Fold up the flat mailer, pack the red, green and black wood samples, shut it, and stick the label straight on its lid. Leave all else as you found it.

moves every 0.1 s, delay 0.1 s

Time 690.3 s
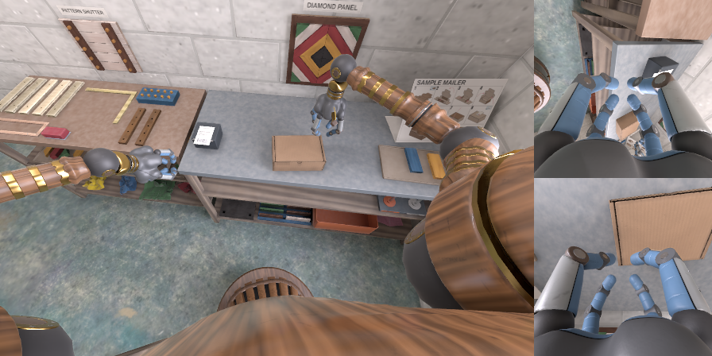C559 R563678416499600499436500577043t500468677i531500677m500532677r467500677e626607332 L400683372521582554428476565025t500523677i521500676m500478676r478500676e331577259

R514496508501502499500 L519497531518512504500t500486492i479500487m500520487r520500487
R510497505 L517498529518512503500t500503502i503500502m500497502r497500502
R507498503 L515498525516511502500t500499500i497500499m500504499r503500499
L512498521514509501500t500507505i511499507m500490507r489499507
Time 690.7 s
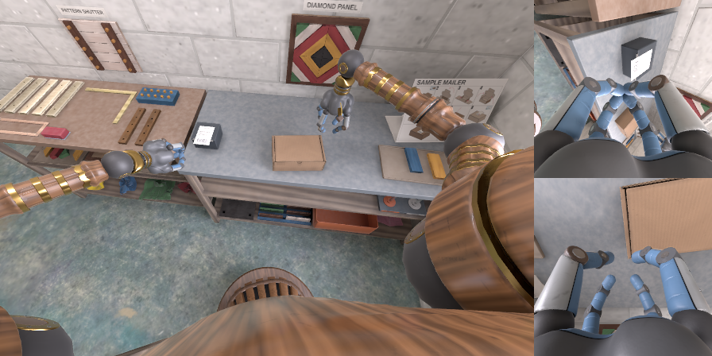C559 R569676420500600500438500579049t500465679i535500679m500534679r465500678e627605333 L408682385527569567442456568004t500513673i510501671m500489671r490501671e335591260

R501499500 L510498517511508500500t500502501i503500502m500497502r497499502
L506499512508506500500t500505504i509500505m500492505r492500505
L503499508506504500500t500503501i505500502
L502499503t500502501r496500502
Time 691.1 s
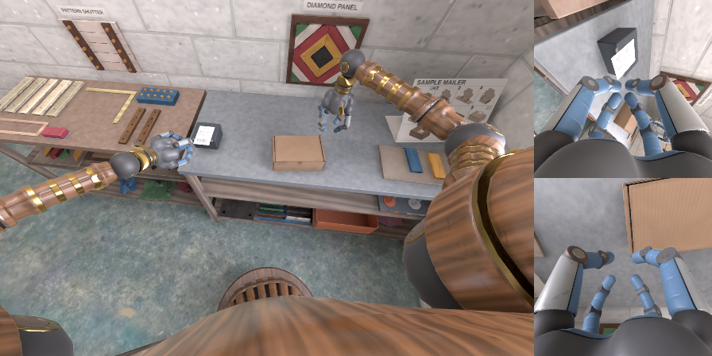C559 R570676420500600500438500579049t500465679i535500679m500534679r465500678e627605333 L414681395537556575453442566018t500520678i518500677m500482677r482500677e337598262

hold
Lm500499500
hold
hold
